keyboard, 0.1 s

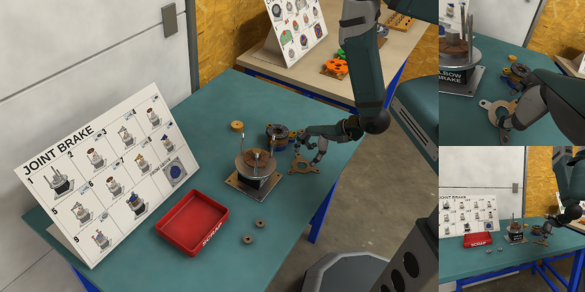R 264 744 748, -34 92 -18, -54 -4 84, 34, tips 15 13 124, 15 80 125, 6 43 74. Base. Camera 790, 0 69 73, 100 0 0

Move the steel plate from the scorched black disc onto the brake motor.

> f1 s1 e1 x1
